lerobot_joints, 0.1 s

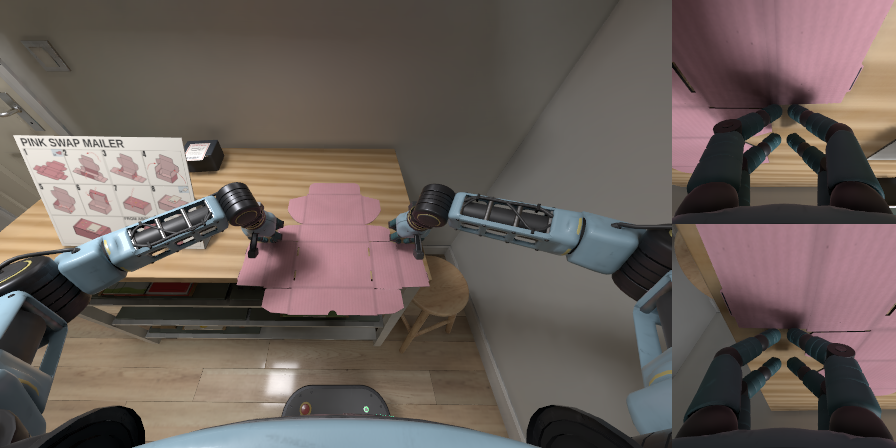R joints 79 51 -97 106 58 -66 -26, 529 -196 23, 38 0 -93, 1 100 1, 6, tips 19 -11 131, 19 11 131, -19 11 131, -19 -11 131. L joints 59 49 -73 105 51 -76 -34, 533 195 23, 38 0 -93, 1 100 1, 5, tips 18 11 131, 19 -10 131, -19 -11 131, -19 11 131. Torso joints 712. Base. Head 0 50. Camera 130 0 548, 64 0 -77, 0 -100 0
{"right_j1.pos": 78.8, "right_j2.pos": 50.8, "right_j3.pos": -96.7, "right_j4.pos": 106.3, "right_j5.pos": 58.4, "right_j6.pos": -66.1, "right_j7.pos": -25.8, "right_grip.pos": 5, "right_thumb_x.pos": 18.5, "right_thumb_y.pos": -10.9, "right_thumb_z.pos": 131.0, "right_index_x.pos": 18.6, "right_index_y.pos": 10.9, "right_index_z.pos": 131.3, "right_middle_x.pos": -18.6, "right_middle_y.pos": 10.9, "right_middle_z.pos": 130.8, "right_ring_x.pos": -18.6, "right_ring_y.pos": -10.9, "right_ring_z.pos": 130.8, "left_j1.pos": 59.3, "left_j2.pos": 48.8, "left_j3.pos": -72.9, "left_j4.pos": 105.4, "left_j5.pos": 50.9, "left_j6.pos": -76.1, "left_j7.pos": -34.5, "left_grip.pos": 4, "left_thumb_x.pos": 18.4, "left_thumb_y.pos": 11.3, "left_thumb_z.pos": 131.4, "left_index_x.pos": 18.6, "left_index_y.pos": -9.6, "left_index_z.pos": 130.7, "left_middle_x.pos": -18.6, "left_middle_y.pos": -10.8, "left_middle_z.pos": 130.9, "left_ring_x.pos": -18.6, "left_ring_y.pos": 10.9, "left_ring_z.pos": 130.8, "t1.pos": 712.0, "forward.pos": 0.0, "left.pos": 0.0, "turn_left.pos": 0.0, "pan.pos": -0.1, "tilt.pos": 49.9}

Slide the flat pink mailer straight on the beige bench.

{"right_j1.pos": 78.6, "right_j2.pos": 53.1, "right_j3.pos": -97.0, "right_j4.pos": 108.2, "right_j5.pos": 58.1, "right_j6.pos": -66.0, "right_j7.pos": -26.1, "right_grip.pos": 5, "right_thumb_x.pos": 18.6, "right_thumb_y.pos": -10.6, "right_thumb_z.pos": 131.3, "right_index_x.pos": 18.6, "right_index_y.pos": 10.8, "right_index_z.pos": 131.5, "right_middle_x.pos": -18.6, "right_middle_y.pos": 10.8, "right_middle_z.pos": 131.5, "right_ring_x.pos": -18.6, "right_ring_y.pos": -10.8, "right_ring_z.pos": 131.5, "left_j1.pos": 59.0, "left_j2.pos": 48.1, "left_j3.pos": -73.2, "left_j4.pos": 106.8, "left_j5.pos": 50.2, "left_j6.pos": -77.1, "left_j7.pos": -32.7, "left_grip.pos": 7, "left_thumb_x.pos": 18.4, "left_thumb_y.pos": 11.2, "left_thumb_z.pos": 131.4, "left_index_x.pos": 18.6, "left_index_y.pos": -13.1, "left_index_z.pos": 131.7, "left_middle_x.pos": -18.6, "left_middle_y.pos": -10.9, "left_middle_z.pos": 130.8, "left_ring_x.pos": -18.6, "left_ring_y.pos": 10.9, "left_ring_z.pos": 130.7, "t1.pos": 711.8, "forward.pos": -0.1, "left.pos": 0.0, "turn_left.pos": 0.0, "pan.pos": -0.1, "tilt.pos": 49.9}
